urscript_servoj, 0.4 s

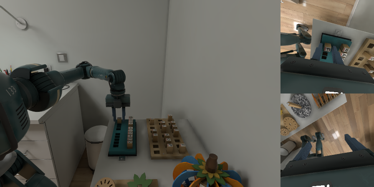R joints 163 57 -135 94 -55 108 -152, 373 -361 290, 0 0 -100, 0 -100 0, 110. L joints 126 93 -122 128 -89 93 -40, 315 380 31, 2 -1 -100, 97 25 1, 32. Torso joints 264. Base. Camera 564 -266 432, -20 91 -36, 97 22 1
servoj([2.8426, 0.9880, -2.3602, 1.6484, -0.9513, 1.8867, -2.6470]) # right
rq_move(0) # right
servoj([2.2009, 1.6247, -2.1262, 2.2327, -1.5514, 1.6286, -0.6958]) # left
rq_move(181) # left
set_torso([0.264])
set_base([0.000, 0.000, 0.0000])

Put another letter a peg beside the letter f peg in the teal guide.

servoj([2.2301, 1.5953, -2.0636, 2.1877, -1.4759, 1.6939, -0.7013]) # left
